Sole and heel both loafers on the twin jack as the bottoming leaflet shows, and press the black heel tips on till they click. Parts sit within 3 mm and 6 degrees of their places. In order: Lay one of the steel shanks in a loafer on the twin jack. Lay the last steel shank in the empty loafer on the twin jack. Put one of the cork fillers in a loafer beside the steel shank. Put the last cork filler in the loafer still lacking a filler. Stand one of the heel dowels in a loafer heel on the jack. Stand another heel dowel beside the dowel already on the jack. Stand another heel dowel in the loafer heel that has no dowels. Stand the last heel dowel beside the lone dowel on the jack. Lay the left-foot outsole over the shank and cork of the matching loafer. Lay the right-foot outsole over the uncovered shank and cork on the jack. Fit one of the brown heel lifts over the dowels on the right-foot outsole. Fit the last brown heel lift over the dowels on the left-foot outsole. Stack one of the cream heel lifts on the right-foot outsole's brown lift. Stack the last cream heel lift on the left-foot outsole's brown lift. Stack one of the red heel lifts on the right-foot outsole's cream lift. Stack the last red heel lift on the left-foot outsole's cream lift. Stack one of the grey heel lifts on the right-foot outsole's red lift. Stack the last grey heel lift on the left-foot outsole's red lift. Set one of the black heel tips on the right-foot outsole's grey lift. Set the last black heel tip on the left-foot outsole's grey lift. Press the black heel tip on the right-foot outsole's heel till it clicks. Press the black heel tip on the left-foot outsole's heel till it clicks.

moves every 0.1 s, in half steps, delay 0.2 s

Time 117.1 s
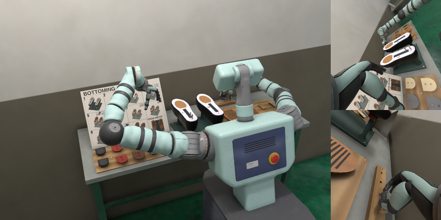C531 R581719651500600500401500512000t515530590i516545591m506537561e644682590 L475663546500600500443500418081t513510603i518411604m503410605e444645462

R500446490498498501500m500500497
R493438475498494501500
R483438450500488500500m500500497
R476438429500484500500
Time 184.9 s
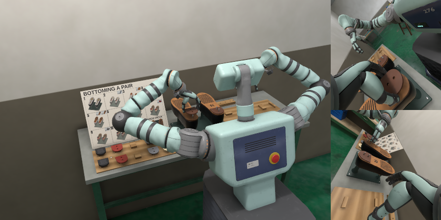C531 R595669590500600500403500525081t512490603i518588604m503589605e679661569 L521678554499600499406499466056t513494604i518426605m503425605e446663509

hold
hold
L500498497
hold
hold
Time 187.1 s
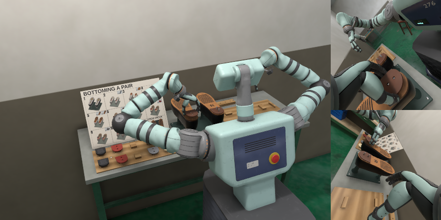C531 R595669590500600500403500525081t512490603i518588604m503589605e679661569 L521681555500600500406500466056t513494604i518426605m503425605e445665508

L500504497
L499512498
L499512498
L500510497
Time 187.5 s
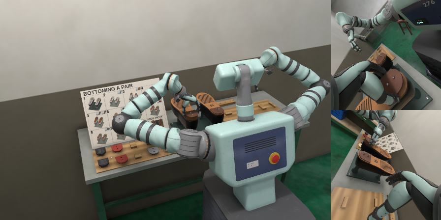C531 R595669590500600500403500525081t512490603i518588604m503589605e679661569 L521683555500600500406500466056t513494604i518426605m503425605e445666508

hold
L500500497
hold
hold
Lt501492500i499505500m501503500
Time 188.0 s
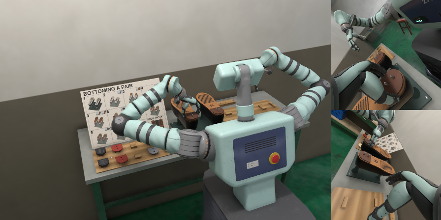C531 R595669590500600500403500525081t512490603i518588604m503589605e679661569 L521684555500600500406500466056t513494604i518426605m503425605e445667508

Lt500499500i500501500m500501500
Lt500501500i500499500m500499500
Lt500501500i500498500m500498500
Lt500502500i500497500m500497500
Lt500502500i500497500m500497500
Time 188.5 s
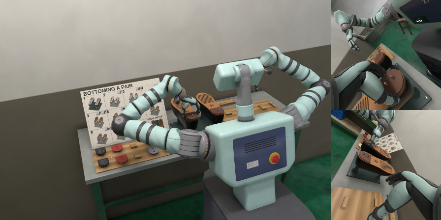C531 R595669590500600500403500525081t512490603i518588604m503589605e679661569 L521684555500600500406500466059t513496604i518425605m503425605e445667508

Lt500505500i500495500m500494500
Li500498500m500496500
Lm500499500
hold
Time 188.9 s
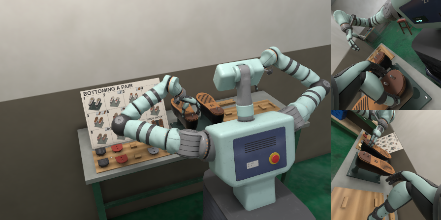C531 R595669590500600500403500525081t512490603i518588604m503589605e679661569 L521685555500600500406500466067t513499604i518420605m503420605e445667508

L499486498
L499466498
L487454490
L461458477500502500500
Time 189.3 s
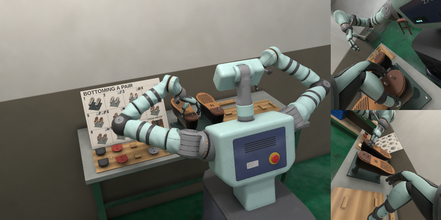C531 R595669590500600500403500525081t512490603i518588604m503589605e679661569 L520683555500600500406500466069t513501604i518421605m503420605e445665508

L437474466500504500500
L423496459500506500500
L422520458500506500500
L429544463
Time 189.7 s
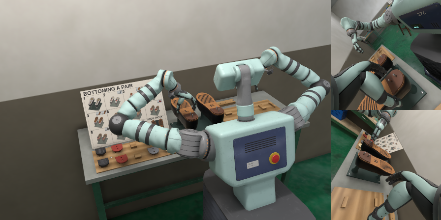C531 R595669590500600500403500525081t512490603i518588604m503589605e679661569 L511676550500600500405500468069t513501604i518420605m503420605e441662495

L445564470498502501500
L461580477498504501500
L472586484
L477588485
